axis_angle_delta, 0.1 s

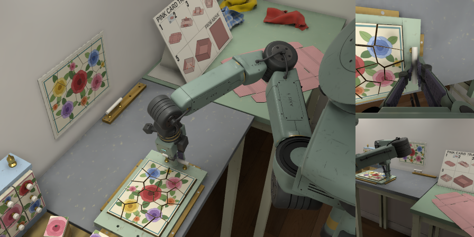R 587 -50 48, 2 -25 -97, 0 -97 25, 10. Base. Camera 176 680 976, 36 -65 -67, -88 -48 -1

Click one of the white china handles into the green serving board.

position: 0.0 0.0 0.1; rotation: 0.78 0.62 -0.11 0.5; gripper: 0.0
base: 0.0 0.0 0.0
